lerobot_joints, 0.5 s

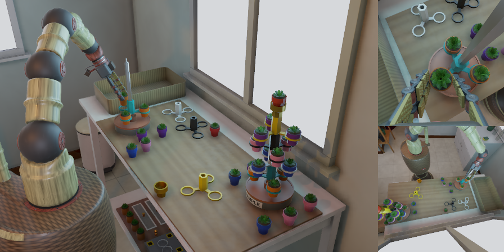R joints -39 42 17 64 -30 59 103, 683 376 166, 28 -33 -90, -74 -68 2, 46. Torso joints 237. Base. Camera -475 -963 992, 68 54 -50, 62 -79 -2
{"j1.pos": -39.1, "j2.pos": 41.6, "j3.pos": 17.5, "j4.pos": 64.0, "j5.pos": -30.0, "j6.pos": 59.4, "j7.pos": 102.6, "grip.pos": 35, "t1.pos": 236.8, "forward.pos": 0.0, "left.pos": 0.0, "turn_left.pos": 0.0}

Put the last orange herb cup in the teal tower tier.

{"j1.pos": -39.1, "j2.pos": 42.2, "j3.pos": 17.7, "j4.pos": 63.6, "j5.pos": -30.7, "j6.pos": 58.8, "j7.pos": 103.5, "grip.pos": 33, "t1.pos": 236.9, "forward.pos": 0.1, "left.pos": 0.0, "turn_left.pos": 0.0}
